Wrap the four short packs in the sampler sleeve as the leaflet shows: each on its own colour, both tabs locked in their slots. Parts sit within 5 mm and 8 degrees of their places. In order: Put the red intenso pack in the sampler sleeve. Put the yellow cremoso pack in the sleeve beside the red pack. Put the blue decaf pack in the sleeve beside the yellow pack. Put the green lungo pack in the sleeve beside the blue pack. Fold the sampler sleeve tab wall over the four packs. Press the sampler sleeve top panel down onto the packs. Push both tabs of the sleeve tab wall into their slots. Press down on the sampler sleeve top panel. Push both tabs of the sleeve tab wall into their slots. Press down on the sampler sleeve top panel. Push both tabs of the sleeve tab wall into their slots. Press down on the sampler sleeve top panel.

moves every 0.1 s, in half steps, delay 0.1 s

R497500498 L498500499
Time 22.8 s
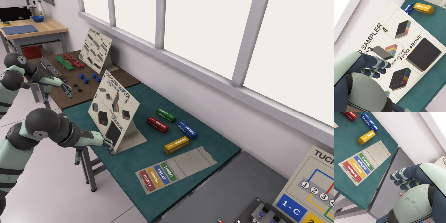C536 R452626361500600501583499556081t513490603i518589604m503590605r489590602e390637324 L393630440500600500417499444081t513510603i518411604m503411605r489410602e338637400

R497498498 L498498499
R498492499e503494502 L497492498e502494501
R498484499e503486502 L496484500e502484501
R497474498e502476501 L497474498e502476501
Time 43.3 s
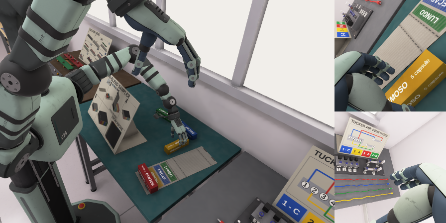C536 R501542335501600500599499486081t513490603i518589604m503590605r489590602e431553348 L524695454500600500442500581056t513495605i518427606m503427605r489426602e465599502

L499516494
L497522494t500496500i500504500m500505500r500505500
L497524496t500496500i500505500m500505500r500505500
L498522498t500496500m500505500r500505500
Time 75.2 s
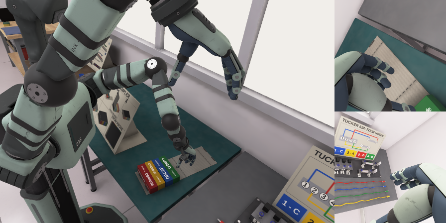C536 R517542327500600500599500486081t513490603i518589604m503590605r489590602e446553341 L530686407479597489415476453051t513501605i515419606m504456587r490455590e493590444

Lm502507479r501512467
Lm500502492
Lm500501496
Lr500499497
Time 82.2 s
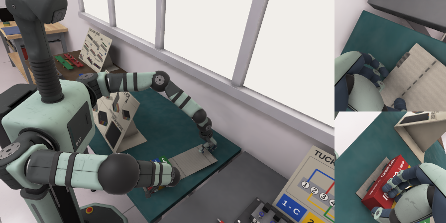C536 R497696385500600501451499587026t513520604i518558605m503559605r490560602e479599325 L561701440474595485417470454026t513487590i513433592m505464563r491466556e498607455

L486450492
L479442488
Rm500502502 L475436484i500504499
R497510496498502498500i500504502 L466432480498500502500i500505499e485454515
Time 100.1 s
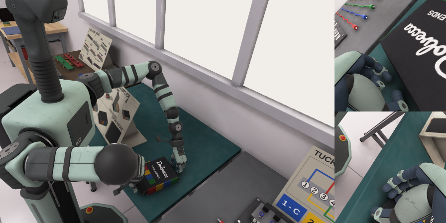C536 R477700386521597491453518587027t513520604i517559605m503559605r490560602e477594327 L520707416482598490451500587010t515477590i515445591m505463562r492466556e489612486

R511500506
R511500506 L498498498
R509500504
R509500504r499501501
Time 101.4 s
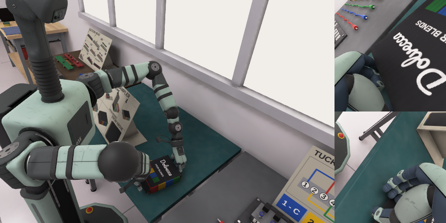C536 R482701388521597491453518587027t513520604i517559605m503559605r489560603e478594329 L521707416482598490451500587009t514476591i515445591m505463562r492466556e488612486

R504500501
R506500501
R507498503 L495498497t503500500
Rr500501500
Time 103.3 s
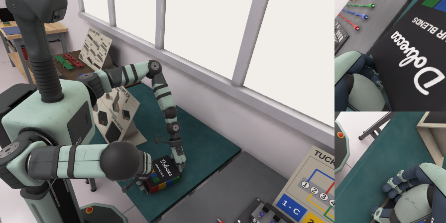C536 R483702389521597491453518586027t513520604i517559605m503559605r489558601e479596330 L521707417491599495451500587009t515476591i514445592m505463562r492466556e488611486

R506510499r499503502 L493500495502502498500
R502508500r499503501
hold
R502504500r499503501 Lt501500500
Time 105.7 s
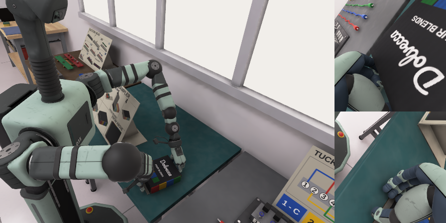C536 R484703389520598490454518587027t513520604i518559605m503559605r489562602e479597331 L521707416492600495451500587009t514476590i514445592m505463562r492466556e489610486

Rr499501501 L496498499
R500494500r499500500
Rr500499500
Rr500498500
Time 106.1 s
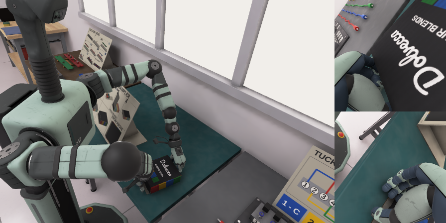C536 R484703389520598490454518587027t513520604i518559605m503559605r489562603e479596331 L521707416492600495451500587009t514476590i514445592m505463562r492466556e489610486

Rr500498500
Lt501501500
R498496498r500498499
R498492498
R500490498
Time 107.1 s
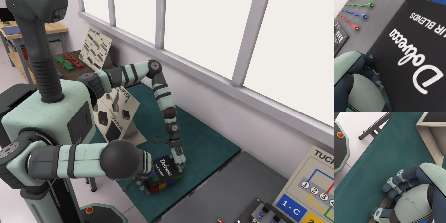C536 R484701389520598490454518587027t513520604i518559605m503559605r489560602e479595331 L521707416492600495451500587010t515476590i514445592m505463562r492466556e489610486

R500506500
R500508500
R500506498
R500506498 Lt500499500
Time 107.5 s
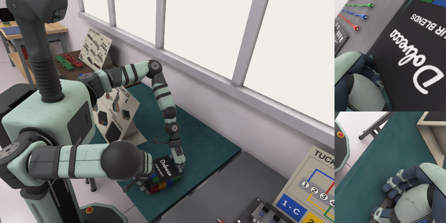C536 R484702389520598491454518587027t513520604i518559605m503559605r490560602e479596331 L521707416492600495451500587010t515476590i514445592m505463562r492466556e489610486

R500506498
hold
R500500500 L495500497
R500500500r499499500
hold
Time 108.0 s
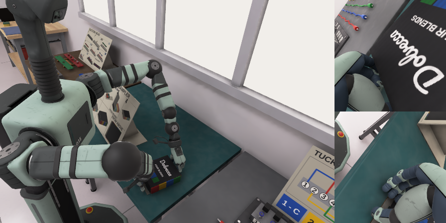C536 R484703389520598491454518587027t513520604i518559605m503559605r490559602e479597331 L521707416492600495451500587010t514476590i514445592m505463562r492466556e489610486

hold
Lt500500499
hold
Rr499500500
Lt501501500
Rr498500500
hold
R502500500500500502500r498501500 Lt501500500
R502502502498502502500
R502502502498502502500r499501500
R502502502 L493498497
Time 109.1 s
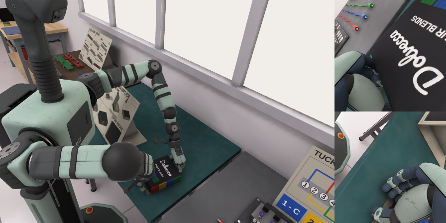C536 R484704389519598490453518587027t513520604i518559605m503559605r489559602e480597332 L521707416492600495451500587010t514476590i514445592m505463562r492466556e489610486

R502502500
hold
hold
R500500498r499502501 L496498499499500504500
R497500496500502498500 L498498498496500509500
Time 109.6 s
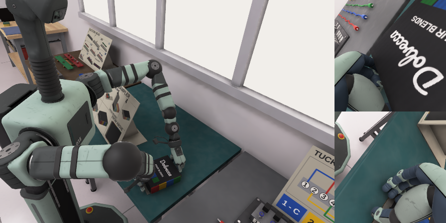C536 R484704389518598490453517587027t513520604i518559605m503559605r489559602e480597332 L521707416492600495451500587009t514476590i514445592m505463562r492466556e489610486

R497498496r499502501 L498500498494502511500
R498496498 L498498498494502509500
R498496498500500500500 L498498500495500507500
R498496500r500501500
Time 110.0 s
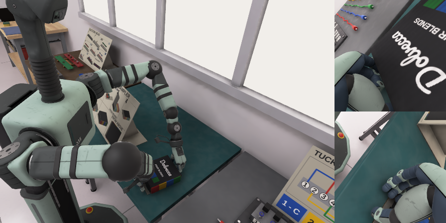C536 R484703389519598490454518587027t513520604i518559605m503559605r489560603e479596331 L521707416484598491452500588010t514476590i514445592m505463562r492466556e489612486

R498496498 Lt502500500
hold
R498498498
Rr500499500
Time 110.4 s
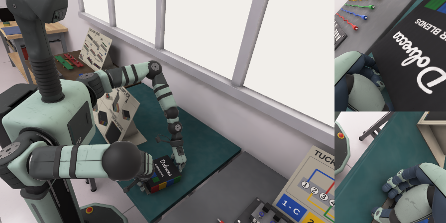C536 R484703389519598490454517587027t513520604i518559605m503559605r489561602e479596331 L520707416483598491451500587010t515476590i514445592m505464562r492466556e488612486

hold
R498496500
Rr500500499 L497498496
R500494498 Lt501500500
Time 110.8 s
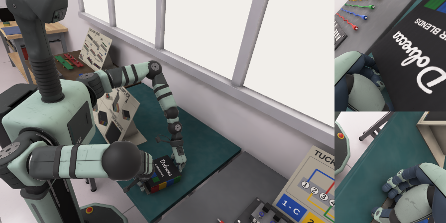C536 R484703389519598490454518587027t513520604i518559605m503559605r490560602e479596331 L521707416483598491451500587010t515476590i514445592m505464562r492466556e489612486

hold
R498496498r499500500
hold
hold
Rr499500501
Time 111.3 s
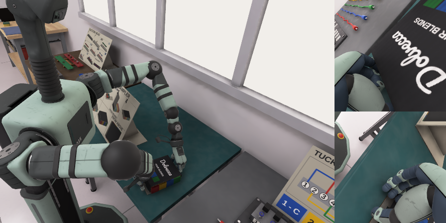C536 R484702389519598490454517587027t513520604i518559605m503559605r490559602e479595331 L521707416483598491451500587010t515476590i514445592m505464562r492466556e489612486

hold
R498496498r499501501 L496498499503500495500
R498494498502500498500 L496498499506500489500t500499500
Rr500501500 L496498499508500486500
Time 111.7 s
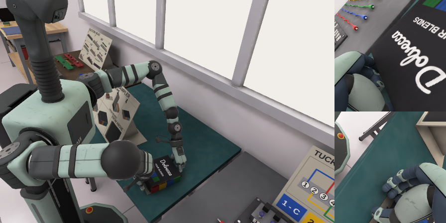C536 R484702389519598491453517587027t513520604i518559605m503559605r489559602e479595331 L521707416486599492451500587010t515476590i514445592m505464562r492466556e489611486

R500502500 L495498497508500488500
R500506500 L495498497505500493500
R500508498
R500506498 L498498498502500498500
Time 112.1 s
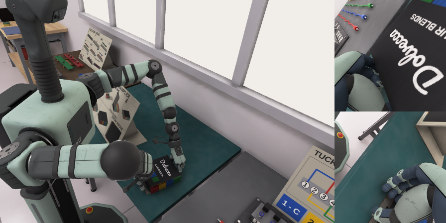C536 R484702389520598491453517587027t513520604i518559605m503559605r490560602e479596331 L521707416492600495451500587009t514476590i514445592m505464562r492466556e489610486

R500504500
R500504500 Lt501500500
R500502500498500502500 L496500499
R502502500
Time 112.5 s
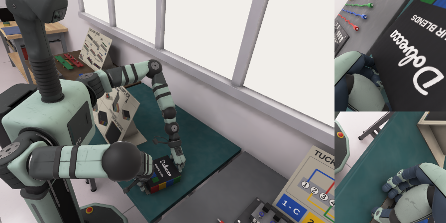C536 R484703389519598491453517587027t513520604i518559605m503559605r490560602e479597331 L521707416492600496451500587009t514476590i514445592m505464562r492466556e489610485

R502502502r499500500
R502502502500502500500 L493498497
hold
R502502500
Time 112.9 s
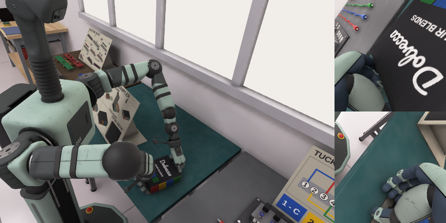C536 R484704390518598491453517587027t513520604i518559605m503559605r490559602e480597332 L520707416492600496451500587009t514476590i514445592m505464562r492466556e489610485

R502502500 Lt501501500
hold
R502502500498502500500
Lt502500500
Rr498502501
hold
R500500498498502502500 L496500499
L498500498
R498500498497502505500
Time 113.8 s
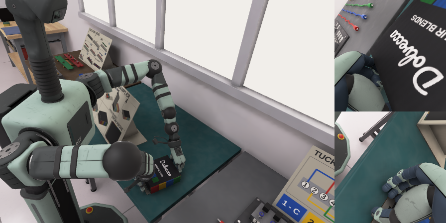C536 R484704389517598490453517587027t513520604i518559605m503559605r489560602e480597332 L521707416492600496451500587009t514476590i514445592m505464562r492466556e489610485

R498500498495502507500
R500500498494504509500
R500500500494504509500
R500500500493502507500
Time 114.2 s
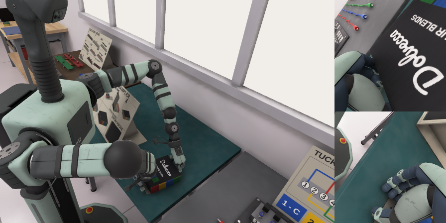C536 R484704389512598487453517587027t513520604i518559605m503559605r489561603e480597333 L521707416492600496451500587009t515476590i514445592m505464562r492466556e489610485

R500500500495502507500
R502502500
R502502500r500500499
hold
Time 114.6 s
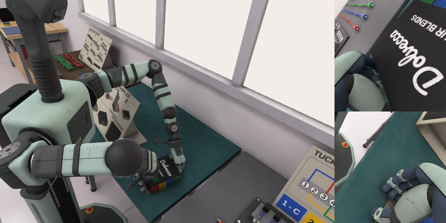C536 R484704389509599485453517587027t513520604i518559605m503559605r490560602e480597334 L521707416492600496451500587009t515476590i514445592m505464562r492466556e489610485

Rr500499499
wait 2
R498500498r499500501
hold
R495500497 L496498499t501500500
hold
R495502497498502502500r499499500
L498500498
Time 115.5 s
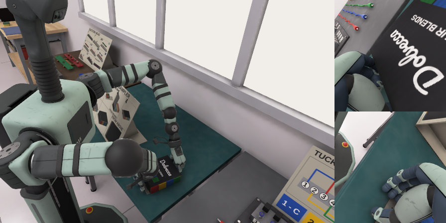C536 R483704389509599485453517587027t513520604i518559605m503559605r490560603e480597334 L521707416492600496451500587009t515476590i514445592m505464562r492466556e489610485

hold
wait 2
R500500498
R502500500500500498500r500499499 L496498499
Lt500501500
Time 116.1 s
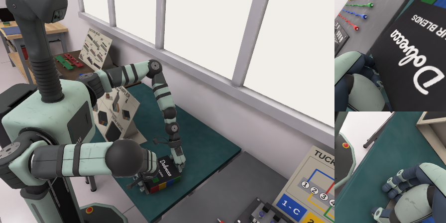C536 R483704389508598485453518587027t513520604i518559605m503559605r490559602e480597335 L521707416492600496451500587009t515476590i514445592m505464562r492466556e489610485

R504498501 L495498497
Ri499500500
Rr499500500 Lt501500500
hold
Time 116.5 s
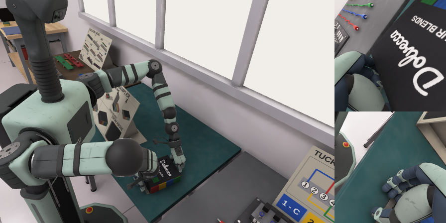C536 R484704389508598484453518587027t513520604i517559605m503559605r490560602e480597335 L521707416492600496451500587009t514476590i514445592m505464562r492466556e489610485

L493500497
hold
Lt501500500
Rt500498500i500502500m500503500r498502500
R495498497t500494500i500506500m500506500r498506501 L498498498i500500499
R486496492502502500500t500491500i500509500m500509500r498509501 L500498500
R478484492509502494500t500489500i500513500m500511500r498511501 L500498502498500500500
R474472493516500489500t500489500i500512500m500511500r500514499 L500498502498500502500
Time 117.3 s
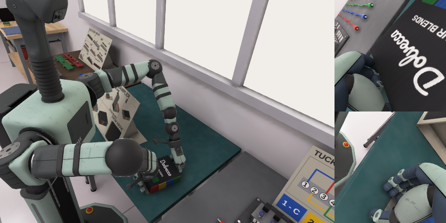C536 R482703389510599487454516587043t513512604i517568605m503567605r488568603e480596332 L521707416492600495451500587009t515476590i515445591m505463562r492466556e489610486

R478462504521502490500i500507500r501508499 L500498500i500500501
R487460517521506494500 Lt500500501
R497458525522508496500r501500500
R503462528522508498500r501499500
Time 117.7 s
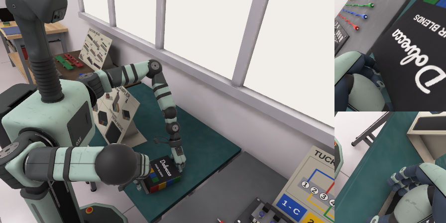C536 R479696391515599499457507590057t513505604i517574605m503575605r489576602e477593324 L521707416491599495451500587010t515476590i515445592m505463562r492466556e489610485

R518478529514504499500e499512486
R530492527
R537502524
R534504520
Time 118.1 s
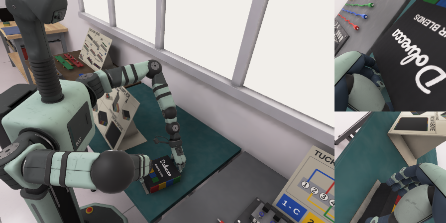C536 R484692397516599507459500591058t513504604i517574605m503575605r490575602e477595325 L521707416491599495451500587010t515476591i515445592m505463562r492466556e489610485

R521502512
hold
hold
hold
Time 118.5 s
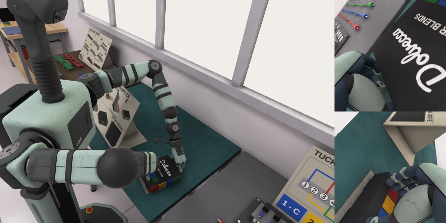C536 R488693399516599507459500591058t513504604i517574605m503575605r490575602e478596326 L521707417491599495451500587010t515476591i515445592m505463562r492466556e489610486

hold
R498506498
R498514498
R498514498
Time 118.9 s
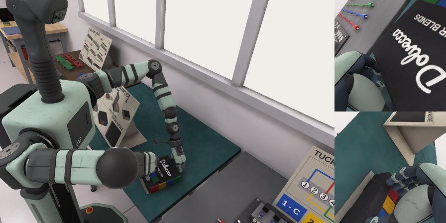C536 R488694399516599507459500591058t513504604i517574605m503575605r490575602e478597327 L521707417491599495451500587010t515476591i515445592m505463562r492466556e489610486

R500510498
R500508498
R500512498
R500512498
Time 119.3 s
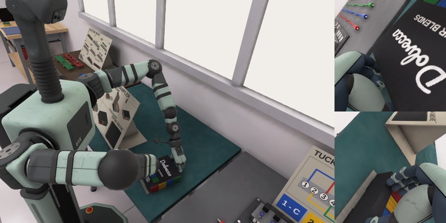C536 R488695399516598508459499591058t513504604i517574605m503575605r490575602e479598327 L521707416491599495451500587010t515476591i515445592m505463562r492466556e489610485

R500514498
Ri501501501 L500500500
Ri501502501
Rt500501501
hold
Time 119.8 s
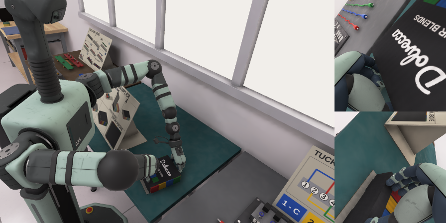C536 R488695400515598508459499591058t513504604i517573606m503575605r490575602e479598327 L521707416491599495451500587010t515476591i515445592m505463562r492466556e489610485

Ri501503500
R499506496
R497496494i500502500
R488490488t500504500i500498500m500498500
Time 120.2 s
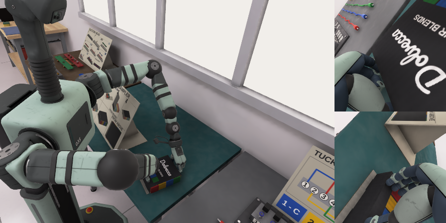C536 R488695399515599507459500591058t513504605i518575606m503575605r490575602e478597327 L521707417491599495451500587010t515476591i515445592m505463562r492466556e489610485

R476486478498496498500t500509500i500494500m500497500
R467488467494494499500t501515499i500491500m501495500
R468496461492492501500t500496499i500502499m500501500
R478510461488492500500i500505500
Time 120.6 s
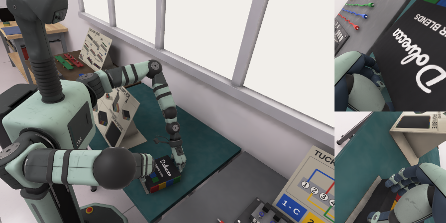C536 R483693393515599504456503590043t513514605i518569606m503571605r490575602e476593324 L521707417491599495451500587010t515476591i515445592m505463562r492466556e489610486

R487522466486494501500
R497532472484496499500
R504536479482498499500
R510534488486500499500 L496498499
